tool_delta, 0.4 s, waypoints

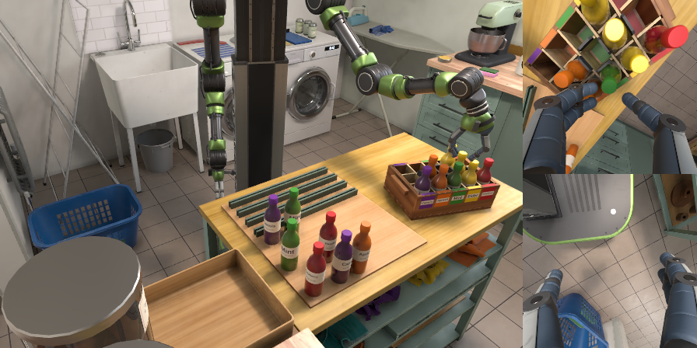R -189 1158 1549, 1 100 -9, 15 -9 -98, 126, tips 0 -75 146, 12 74 147, -12 74 147. L 660 652 1095, -5 100 3, 85 6 -52, 33, tips 0 25 145, 12 -24 147, -12 -25 147. Base. Camera 1731, 1 56 83, 100 -1 0

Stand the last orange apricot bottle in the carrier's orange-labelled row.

R500500500i500500500m500500500 L500500499500500500501t500500500m500501500 B500499499
